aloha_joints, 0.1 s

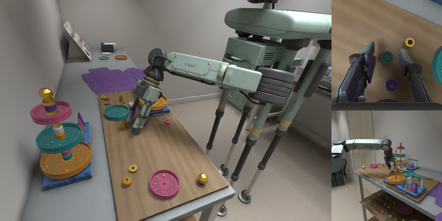R joints -67 107 81 123 101 84 97, 728 73 66, 45 21 -87, 42 -91 0, 40. Torso joints 598. Base. Camera 836 596 450, -35 -77 -53, -93 37 7
[-1.177, 1.866, 1.407, 2.142, 1.756, 1.472, 1.687, 0.33, 0.598, 0.000, 0.000, 0.000]

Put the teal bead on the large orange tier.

[-1.161, 1.859, 1.442, 2.150, 1.785, 1.474, 1.631, 0.33, 0.598, 0.000, 0.000, 0.000]
